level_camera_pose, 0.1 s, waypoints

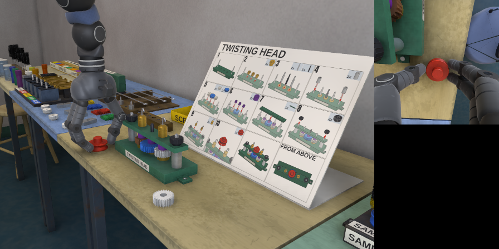R -225 309 814, 1 100 -1, -80 0 -60, 44, tips 0 -34 176, 15 31 178, -15 33 178. Base. Camera 334, 0 31 95, 100 0 0
R444577454501600499420500440044t500500500i500500500m500500500 B500500500

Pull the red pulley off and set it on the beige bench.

R444575454501600499421500439048t500498500i500503500m500503500
